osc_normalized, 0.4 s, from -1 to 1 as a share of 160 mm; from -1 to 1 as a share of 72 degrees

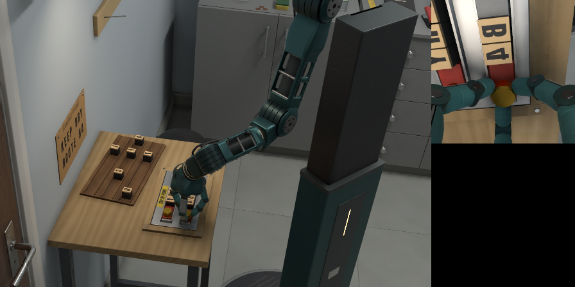R 107 367 39, 0 0 -100, -99 -17 0, 22, tips 0 -19 151, 17 10 151, -16 9 152. Base. Camera -946 1174 1239, 62 -53 -58, -61 -79 7

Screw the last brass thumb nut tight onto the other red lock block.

[0.007, 0.000, 0.010, 0.001, -0.001, -0.323, 0.72, 0.000, -0.027, 0.007, 0.043, 0.019, 0.018, -0.054, 0.030, 0.023, 0.000, 0.000, 0.000]
